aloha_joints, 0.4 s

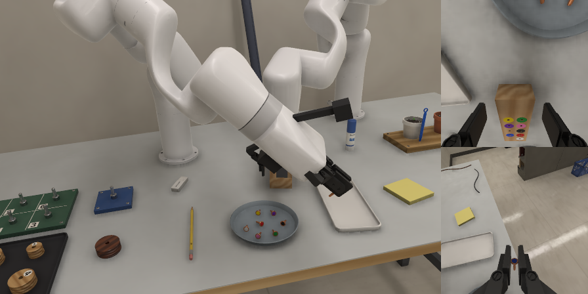R joints -61 37 72 123 16 18 -71, 636 -201 179, 38 63 -68, 82 -56 -6, 11. L joints 44 41 14 88 -3 65 27, 367 -140 51, -22 13 -97, -50 -87 0, 82. Camera 1022 -535 482, -85 31 -43, 37 92 -8
[0.768, 0.714, 0.237, 1.538, -0.048, 1.143, 0.469, 0.92, -1.073, 0.648, 1.259, 2.151, 0.284, 0.307, -1.235, 0.12]

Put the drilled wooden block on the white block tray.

[0.772, 0.750, 0.232, 1.541, -0.051, 1.107, 0.476, 0.47, -1.073, 0.648, 1.260, 2.151, 0.284, 0.307, -1.235, 0.00]
